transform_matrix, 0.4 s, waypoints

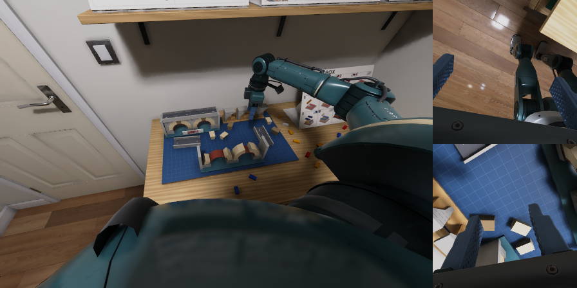R 508 -411 993, 2 3 -100, -86 50 0, 53. L 300 302 1192, 0 0 -100, 0 -100 0, 110. Base. Head -26 50. Camera 99 -33 1409, 57 -29 -77, -44 -90 0
right matrix: -0.503 -0.864 0.017 0.508 -0.863 0.504 0.034 -0.411 -0.038 0.002 -0.999 0.993; gripper: 0.053
left matrix: 1.000 0.000 -0.001 0.300 0.000 -1.000 -0.001 0.302 -0.001 0.001 -1.000 1.192; gripper: 0.110
base: 0.000 0.000 0.000
head: -0.461 0.876

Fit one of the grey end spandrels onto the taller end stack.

right matrix: -0.503 -0.864 0.018 0.508 -0.863 0.503 0.034 -0.412 -0.039 0.002 -0.999 0.992
left matrix: 1.000 0.000 0.000 0.300 0.000 -1.000 0.000 0.301 0.000 0.000 -1.000 1.193
base: -0.015 -0.027 0.060
head: -0.460 0.874
